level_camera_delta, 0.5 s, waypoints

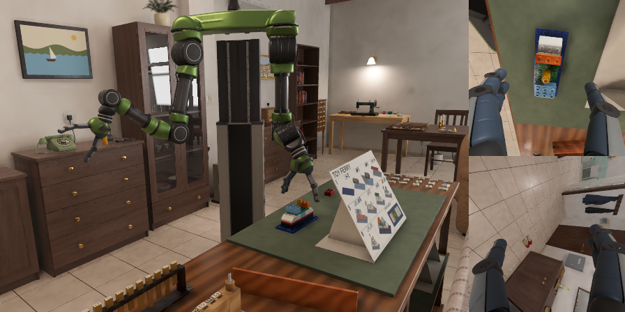R -638 215 1325, -67 52 -52, -42 -85 -31, 126, tips 0 -75 146, 12 74 147, -12 74 147. L 244 417 1257, -4 100 5, 75 6 -66, 124, tips 0 72 147, 12 -70 148, -12 -69 148. Base. Camera 1350, -1 20 98, 100 3 0

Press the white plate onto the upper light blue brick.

R500500500i500500500m500500500 L518502510503492501502t500498499i500501499m500500498 B500500500
